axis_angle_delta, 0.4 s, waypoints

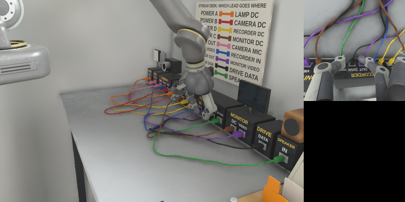R 576 -294 921, 32 7 -95, 19 97 14, 25, tips 0 -26 176, 30 123 159, 0 22 178, -30 125 157. Base. Camera -112 -824 1267, 62 71 -34, 75 -66 0

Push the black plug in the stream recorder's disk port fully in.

position: -6.1 1.8 3.6; rotation: -0.17 0.98 0.09 0.7; gripper: 3.3; thumb: 0.0 -0.5 0.0; index: 0.0 0.3 -0.3; middle: 0.0 0.7 0.0; ring: 0.0 0.0 0.1
